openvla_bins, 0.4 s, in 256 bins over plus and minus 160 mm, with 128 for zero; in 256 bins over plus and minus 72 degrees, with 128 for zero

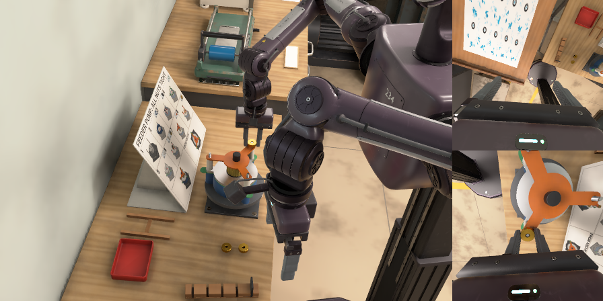R 81 -27 1642, -4 75 66, -100 -4 -1, 28. L 91 159 889, -4 75 66, -14 -66 74, 110. Base. Camera 1245, 4 -75 -66

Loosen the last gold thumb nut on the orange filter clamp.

127 128 127 128 131 131 89 128 128 128 128 128 128 255 128 128 128
